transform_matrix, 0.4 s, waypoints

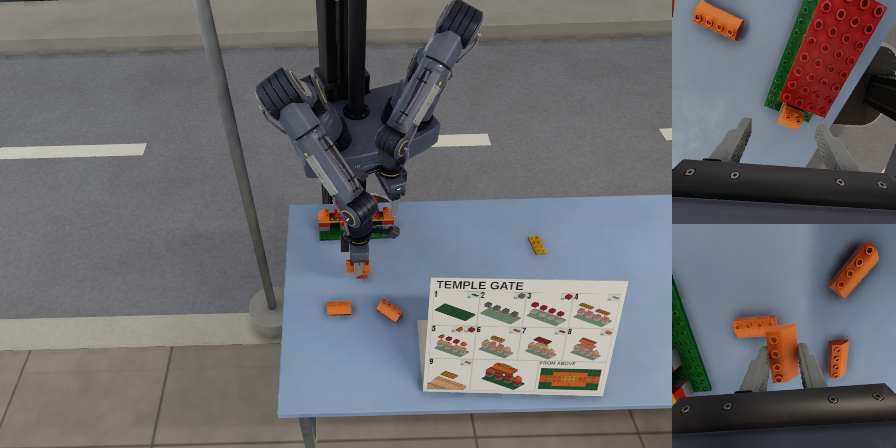R 509 -210 83, 0 0 -100, 95 -32 0, 31. L 367 -63 127, 0 0 -100, -100 2 0, 74. Base. Camera 1223 -511 1185, -61 21 -77, 35 94 -2
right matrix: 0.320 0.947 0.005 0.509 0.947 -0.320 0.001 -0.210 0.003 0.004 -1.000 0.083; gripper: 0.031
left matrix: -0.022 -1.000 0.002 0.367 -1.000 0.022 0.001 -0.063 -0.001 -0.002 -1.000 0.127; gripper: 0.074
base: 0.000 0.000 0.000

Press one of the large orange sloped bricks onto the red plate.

right matrix: 0.320 0.947 -0.001 0.397 0.947 -0.320 0.003 -0.143 0.003 -0.002 -1.000 0.127; gripper: 0.000
left matrix: 0.431 -0.902 0.003 0.439 -0.902 -0.431 0.001 0.069 0.000 -0.003 -1.000 0.101
